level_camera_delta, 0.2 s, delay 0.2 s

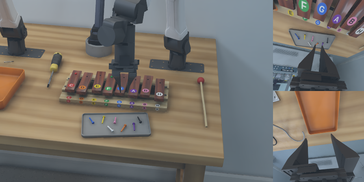R -453 689 1182, -1 100 -3, 99 1 -11, 75. L -9 726 1143, 2 94 -33, 100 -1 2, 18. Camera 816, 2 54 84, 100 -4 0

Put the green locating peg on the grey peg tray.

R500500500 L471500587523509499500
